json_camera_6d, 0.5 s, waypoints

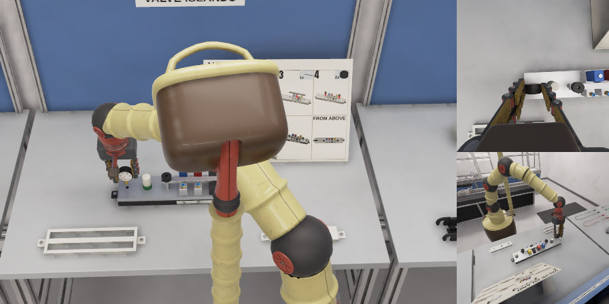R -277 55 1745, -1 46 89, 100 -2 3, 38. Base. Camera 1386, 1 -70 -72
{"arm": {"position": [-0.277, 0.055, 1.745], "rotation": [-0.035, -0.886, 0.462, 0.999, -0.025, 0.028], "gripper": 0.038}, "base": [0.000, 0.000, 0.000]}

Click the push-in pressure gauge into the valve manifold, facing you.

{"arm": {"position": [-0.277, 0.059, 1.750], "rotation": [-0.036, -0.888, 0.458, 0.999, -0.021, 0.037], "gripper": 0.032}, "base": [0.000, 0.000, 0.000]}
